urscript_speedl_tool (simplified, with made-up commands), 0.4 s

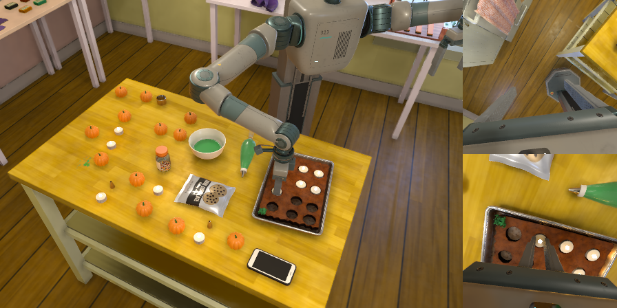R 188 1040 867, 0 100 0, 20 0 98, 22. L 845 752 1235, 0 100 0, -95 0 -32, 128. Base. Camera 1075, 1 71 71, 100 -2 0

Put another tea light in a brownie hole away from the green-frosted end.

right: speedl(in_tool([0.106, -0.019, -0.074, 0.00, 0.00, 0.00]), a=5)
right: rq_move(206)
left: speedl(in_tool([0.000, 0.000, 0.000, 0.00, 0.00, 0.00]), a=5)
left: rq_move(0)
set_base([0.000, 0.000, 0.000])
